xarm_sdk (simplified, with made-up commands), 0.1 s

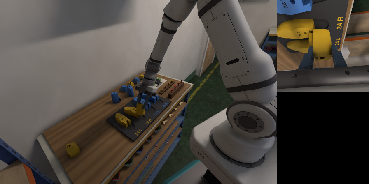R 233 -391 121, 47 17 -87, -34 94 0, 36. Base. Camera 462 78 589, -34 -74 -58, -88 47 -8
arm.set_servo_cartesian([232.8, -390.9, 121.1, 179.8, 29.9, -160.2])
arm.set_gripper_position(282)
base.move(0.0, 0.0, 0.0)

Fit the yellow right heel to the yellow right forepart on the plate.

arm.set_servo_cartesian([232.8, -391.0, 119.9, 179.8, 29.9, -159.7])
arm.set_gripper_position(183)
base.move(-0.1, 0.0, 0.0)
